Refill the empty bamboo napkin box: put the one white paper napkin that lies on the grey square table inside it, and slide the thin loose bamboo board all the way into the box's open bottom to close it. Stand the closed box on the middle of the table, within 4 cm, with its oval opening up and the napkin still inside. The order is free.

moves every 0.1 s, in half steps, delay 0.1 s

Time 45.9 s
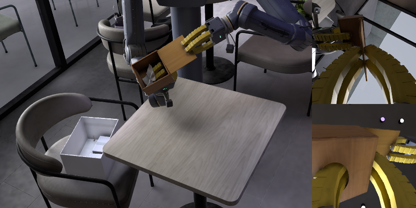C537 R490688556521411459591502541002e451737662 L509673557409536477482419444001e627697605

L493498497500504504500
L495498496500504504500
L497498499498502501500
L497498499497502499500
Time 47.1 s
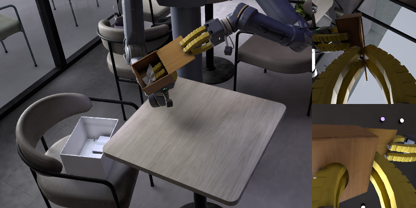C537 R490688556521411460591502541002e451737662 L507673556408534481481418446001e626698604

L497504495
hold
hold
hold
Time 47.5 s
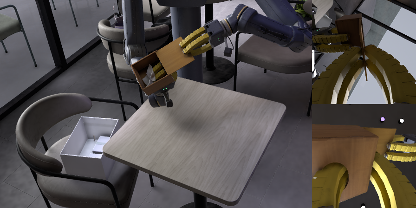C537 R490688556521411460591502541002e451737662 L507674556408534480482418446001e625698604

L497500499
L494502499
L492504498
L491506496500500500512
L492504498
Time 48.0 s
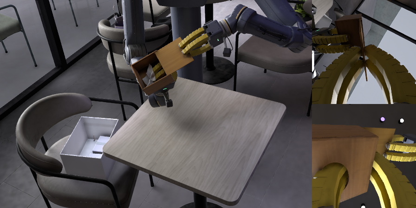C537 R490688556520411460591502541002e451737662 L506674555408534480482418446001e624699604

hold
hold
hold
hold
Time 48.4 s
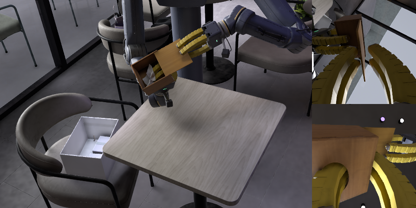C537 R490688556520411460591502541002e451736662 L505675555408534480482418446019e624699603

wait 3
L503498501
L508496502
L524490504502498499500
L536486508502496496500
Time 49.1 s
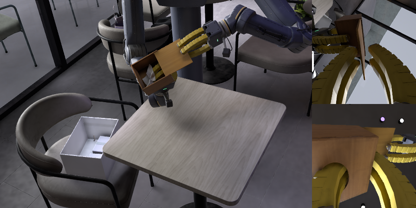C537 R490688556521411460591502541002e451736662 L507674556408534479482418446019e626698604

L535486507505492490500
L525490506510486482500
L517496501514482477500
L513496502516480473500
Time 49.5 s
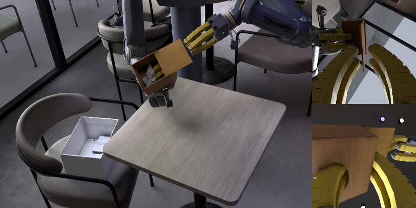C537 R490688556520411460591502541002e451736662 L513671557415546474478424439019e630690601

L513498502516478473500
L511498503516478473500
L510498501516478473500
L505498497516478473500
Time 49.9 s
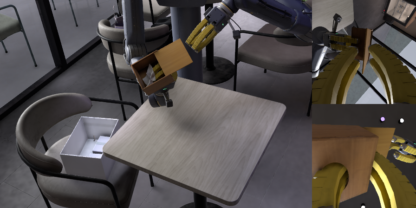C537 R490688556520411460591502541002e451736662 L515671557431565467476437426019e628678592

L504500495515478472500
L503502493517478471500
L501502494518480472500
L503502493516480473500
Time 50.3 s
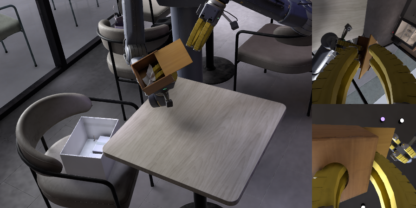C537 R490688556520411460591502541002e451736662 L516671556452581467477451416019e620665583

L504500495516478473500
L502500496515478472500
L501500494515478472500
L501502494516478473500e459426472
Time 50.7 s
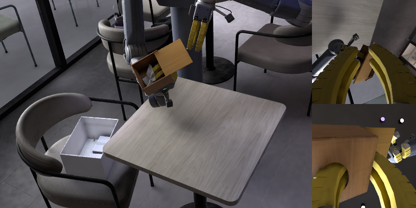C537 R490688556520411460591502541002e451736662 L517672554475592470483466408019e611652575

L501502494516478473500e462420477
L504500495516478473500e460420480
L502498496516478473500e456426483
L504500495516478473500e451434486
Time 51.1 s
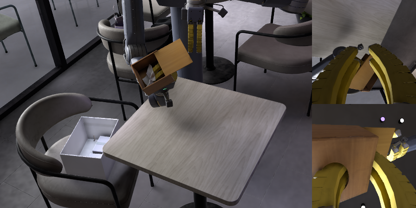C537 R490688556520411460591502541002e451736662 L517672553498598480494479402019e602635571

L502500496516480473500e450436488
L501500494516480473500e447440491
L501500494515478474500e446448493
L502500496515478474500e446452496
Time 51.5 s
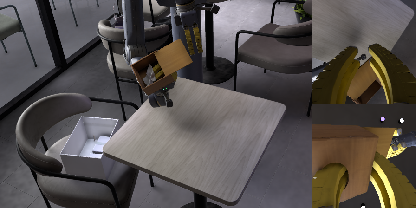C537 R490688556520411460591502541002e451736662 L518672552520598493507491401019e591623569

L502500496515480474500e444452497
L500500496514482477500e442460498
L490502495510488482500
L482506494505494490500
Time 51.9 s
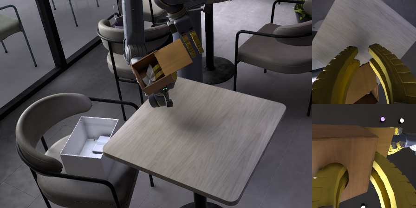C537 R490688556520411460591502541002e451737662 L517672551536593506519499402019e579615569

L477506493501498494500
L474508493501500497500
L471508492501502497500
L471510492501504497500
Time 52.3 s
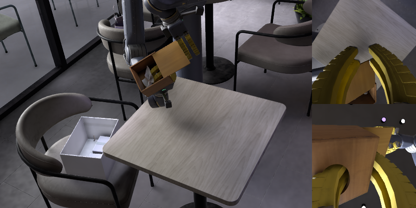C537 R488689556519411458592500540002e451737662 L513673550540591508519500402019e572614569

L471510492501502497500
L474510495
L477510498497500499500
hold
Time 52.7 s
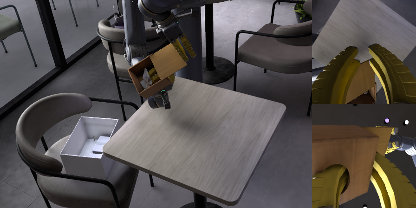C537 R487690555516411457592498539002e452737663 L511673549542590508517501401019e568613569

hold
hold
L494504501
L503500505
L521492508
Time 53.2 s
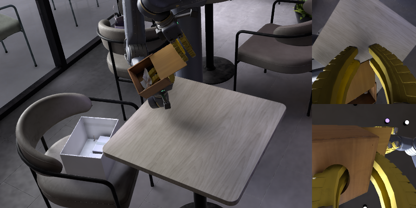C537 R487690556516411457592498539002e452737663 L511673549542590508516501401019e569612569

L535486511
L550482512
L561478514
R500500500502498499500 L572482517e572476514
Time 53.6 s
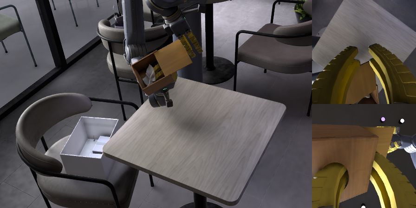C537 R490688556520411460591502541002e451736662 L520670551542591507517500401019e580610570

R500500500505496497500 L583490519e580478519
R499500498509490492500 L595494521
R501500497513486490500 L604498523
R502500499514482489500 L602500524
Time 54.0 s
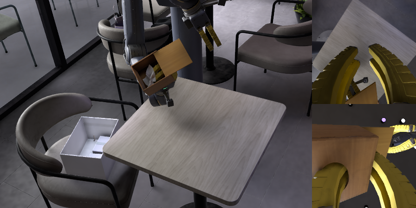C537 R490688556519412456589496546002e451737663 L539668555541591507517499402019e600607575

R502502499517482489500 L595500524
R502502499519482488500 L573500516
R502500499518482487500 L549500510
R499500498516482488500 L522500505
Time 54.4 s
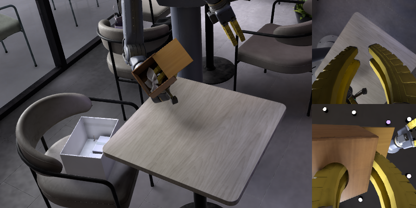C537 R491688555518416448581482556002e449739667 L557668559541591507517500402019e616607581

R499502498516480488500
R502502499518480487500
R503502498517482489500
R502500499517482489500
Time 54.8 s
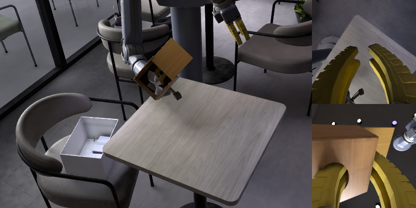C537 R491689555518422440569467564002e446740670 L559668559541591507518500402019e616606581

R499500498516482488500
R501500497518482487500
R502502499518480487500
R502502499516480488500
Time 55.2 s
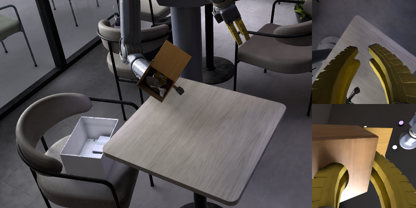C537 R491689555519428433556452568002e444740673 L559668559541591507518500402019e616606581

R502502499517482489500
R502500499517482489500
R502502499516482488500
R501502497518480487500
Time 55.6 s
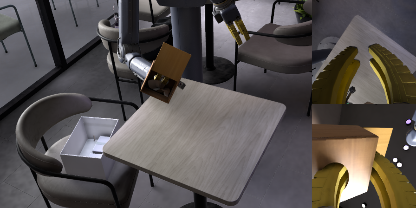C537 R491690554523435427541439568002e440740674 L559668559541591507518500402019e616606581

R502500499518480487500
R500500500517482489500
R502500499517482489500
R501502497516482488500
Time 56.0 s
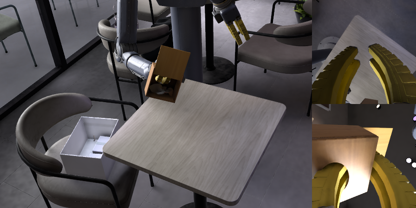C537 R492690554527442423525427563002e437740675 L559668559541591507518500402019e616606581

R502500499516482488500
R502502499518480487500
R502500499518480487500
R502502499516480488500
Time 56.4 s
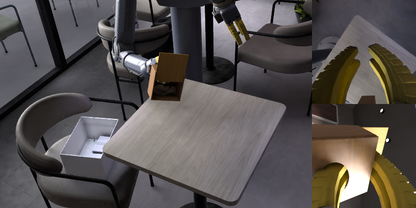C537 R492690554533449420508418556002e433739675 L559668559541591507518500402019e616606581

R502500499516482488500
R502500499517482489500
R502500499517482489500
R500500500516482488500
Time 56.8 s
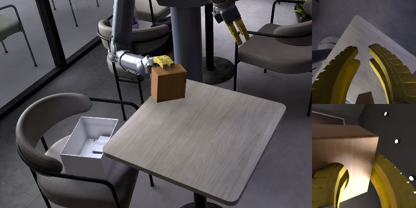C537 R492691554540456419493411545002e429738675 L559668559541591507518500402019e616606581

R502500499516482488500
R502500499512486493500
R500502500507492496500
hold
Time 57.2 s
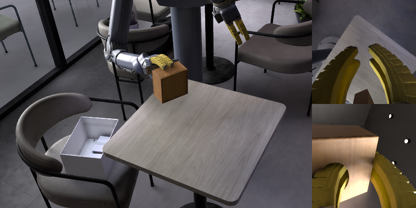C537 R493691554546461420482408535002e424736673 L559668559542591507518500402019e616606581

hold
R502498499502500499500
hold
hold
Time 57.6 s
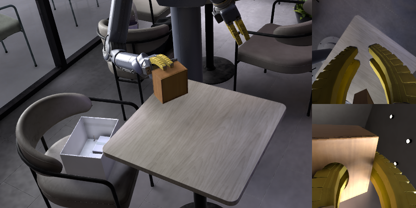C537 R493691554546462420481408533002e425737674 L559668559542591507518500402019e616606581

R504508500503498505500
R511518498506494510500
R520530497513490518500
R524540497519488523500
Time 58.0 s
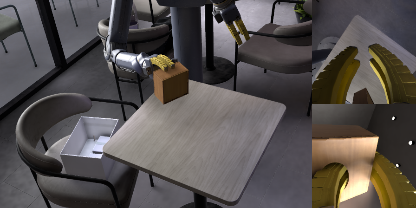C537 R494694553550467420485406529002e425737673 L559668559542591507518500402019e616606581

R529546498523486526500
R529548498521486527500
R529546498521486527500
R529546498521486527500
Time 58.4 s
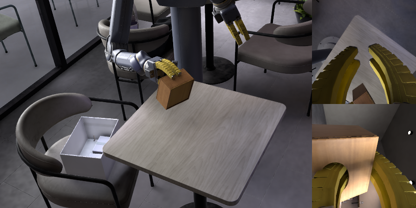C537 R500704553562490422501401513002e426736671 L559668559542591507518500402019e616606581

R529546498524486527500
R529548498524486527500
R529548498522484528500
R527546498521484527500
